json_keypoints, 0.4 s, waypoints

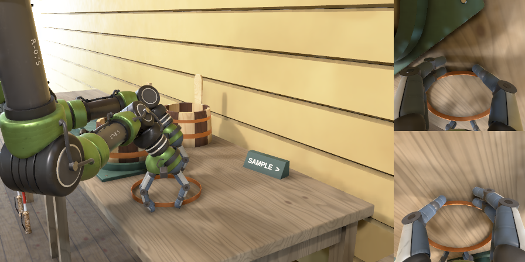R 434 23 17, 0 0 -100, -93 36 0, 50, tips 0 -34 146, 12 33 147, -12 32 147. L 545 218 17, -1 1 -100, 79 -61 -1, 49, tips 0 34 146, 12 -32 147, -12 -32 147. Base. Camera 15 -840 481, 49 83 -27, 86 -51 0
{"right": {"points": [434.7, 23.6, 136.8, 466.7, 10.7, 16.7, 401.8, 36.0, 16.9], "thumb": [0.0, -34.2, 145.6], "index": [11.5, 32.7, 146.6], "middle": [-11.5, 32.4, 146.5]}, "left": {"points": [545.4, 217.6, 137.0, 571.9, 197.0, 16.7, 517.4, 239.5, 17.3], "thumb": [0.0, 33.7, 145.6], "index": [11.5, -32.5, 146.5], "middle": [-11.5, -32.4, 146.9]}, "base": [0.0, 0.0, 0.000]}

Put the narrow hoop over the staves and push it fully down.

{"right": {"points": [439.4, 31.8, 137.6, 471.5, 19.0, 17.4, 406.3, 44.3, 17.7], "thumb": [0.0, -34.3, 145.6], "index": [11.5, 32.6, 146.6], "middle": [-11.5, 32.1, 146.4]}, "left": {"points": [539.7, 208.0, 137.7, 566.1, 187.2, 17.3, 511.2, 229.9, 18.0], "thumb": [0.0, 34.4, 145.8], "index": [11.5, -32.8, 146.5], "middle": [-11.5, -31.9, 146.4]}, "base": [0.0, 0.2, 0.000]}
